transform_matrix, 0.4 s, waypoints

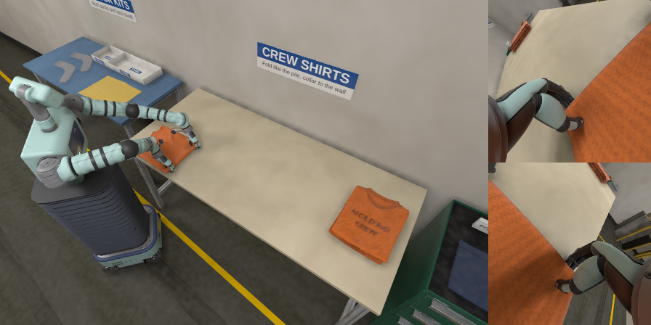R 458 11 16, -9 10 -99, 68 -72 -14, 28, tips 12 19 104, 18 59 105, 4 59 105. L 625 154 16, -9 11 -99, -65 75 14, 28, tips 13 -19 104, 17 -60 105, 4 -58 105. Base. Camera 698 -1112 1317, 12 63 -77, 97 -23 -3
right matrix: 0.732 0.675 -0.093 0.458 0.682 -0.725 0.101 0.011 0.001 -0.137 -0.991 0.016; gripper: 0.028; thumb: 0.012 0.019 0.104; index: 0.018 0.059 0.105; middle: 0.004 0.059 0.105
left matrix: -0.758 -0.647 -0.090 0.625 -0.653 0.750 0.108 0.154 -0.003 0.141 -0.990 0.016; gripper: 0.028; thumb: 0.013 -0.019 0.104; index: 0.017 -0.060 0.105; middle: 0.004 -0.058 0.105
base: 0.000 0.000 0.000

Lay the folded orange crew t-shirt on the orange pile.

right matrix: 0.732 0.676 -0.086 0.455 0.682 -0.726 0.091 0.016 0.000 -0.125 -0.992 0.014; gripper: 0.006; thumb: 0.012 0.023 0.104; index: 0.018 0.052 0.105; middle: 0.004 0.051 0.105
left matrix: -0.756 -0.649 -0.083 0.621 -0.654 0.750 0.094 0.158 0.001 0.126 -0.992 0.014; gripper: 0.018; thumb: 0.012 -0.023 0.105; index: 0.017 -0.053 0.105; middle: 0.004 -0.051 0.105
